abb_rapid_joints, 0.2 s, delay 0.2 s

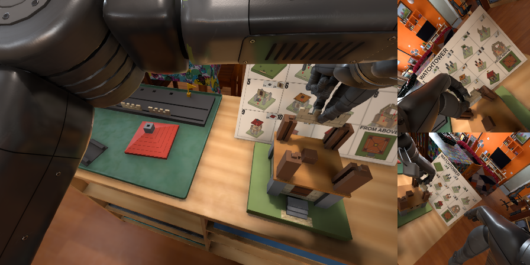R joints 150 81 -78 100 -79 104 -169, 429 -431 307, 0 0 -100, 98 22 0, 96, tips 15 -12 123, 21 106 124, 4 106 125, -13 107 122, -28 104 102. L joints 138 -9 -91 78 80 -85 75, 529 -172 191, 5 8 -99, -98 21 -4, 1, tips 14 -38 124, 23 -54 125, 5 -53 126, -10 -39 58, -22 -42 51. Torso joints 89. Base. Camera 249 13 422, 65 16 -74, 17 -98 -6
T_ROB_R: MoveAbsJ [149.8,81.2,-77.6,100.1,-79.1,103.5,-168.9], vmax, fine, tool0;
T_ROB_R: g_MoveTo 96.0;
T_ROB_R: Set_thumb [15.0,-12.1,123.1];
T_ROB_R: Set_index [21.1,105.6,124.2];
T_ROB_R: Set_middle [4.0,106.3,125.3];
T_ROB_R: Set_ring [-12.5,106.7,121.6];
T_ROB_R: Set_little [-28.1,104.4,102.2];
T_ROB_L: MoveAbsJ [137.8,-9.0,-91.3,78.5,79.7,-84.9,75.3], vmax, fine, tool0;
T_ROB_L: g_MoveTo 0.8;
T_ROB_L: Set_thumb [14.4,-37.6,124.0];
T_ROB_L: Set_index [23.2,-54.0,125.1];
T_ROB_L: Set_middle [5.4,-52.7,125.7];
T_ROB_L: Set_ring [-10.0,-38.7,58.2];
T_ROB_L: Set_little [-22.1,-41.6,50.7];
Set_torso [88.7];
Set_base [0.0,0.0,0.0];

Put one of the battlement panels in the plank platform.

T_ROB_R: Set_thumb [14.9,-12.0,123.1];
T_ROB_L: MoveAbsJ [135.6,-8.8,-92.9,80.8,77.6,-83.7,77.9], vmax, fine, tool0;
T_ROB_L: g_MoveTo 0.0;
T_ROB_L: Set_thumb [14.2,-55.3,117.1];
T_ROB_L: Set_index [21.8,-46.7,122.1];
T_ROB_L: Set_middle [5.2,-43.5,120.7];
T_ROB_L: Set_ring [-10.2,-39.3,57.9];
T_ROB_L: Set_little [-21.5,-41.8,51.3];
Set_base [0.0,0.2,0.0];
